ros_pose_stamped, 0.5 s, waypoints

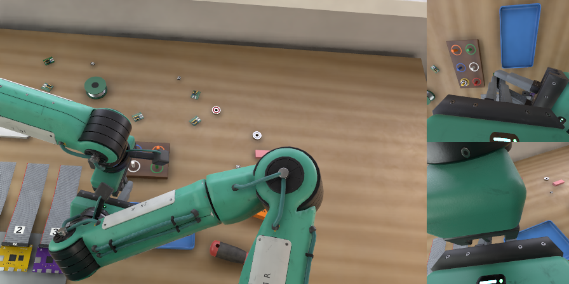R 449 108 91, 83 9 -55, 11 -99 0, 24. L 453 110 98, 1 1 -100, -99 -10 -1, 7. Base. Camera 163 -145 966, 46 11 -88, 35 -94 6
right_pose: {position: {x: 0.4494, y: 0.1079, z: 0.0910}, orientation: {x: -0.878, y: -0.048, z: -0.476, w: 0.023}}
right_gripper: {position: 0.0237}
left_pose: {position: {x: 0.4532, y: 0.1096, z: 0.0980}, orientation: {x: -0.742, y: 0.670, z: -0.002, w: 0.006}}
left_gripper: {position: 0.0066}
base: {forward: 0.0000, left: 0.0000, turn_left: 0.000}

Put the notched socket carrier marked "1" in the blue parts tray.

right_pose: {position: {x: 0.4493, y: 0.1077, z: 0.0924}, orientation: {x: -0.877, y: -0.048, z: -0.477, w: 0.023}}
right_gripper: {position: 0.0007}
left_pose: {position: {x: 0.4532, y: 0.1105, z: 0.0861}, orientation: {x: -0.742, y: 0.670, z: -0.001, w: 0.007}}
left_gripper: {position: 0.0004}
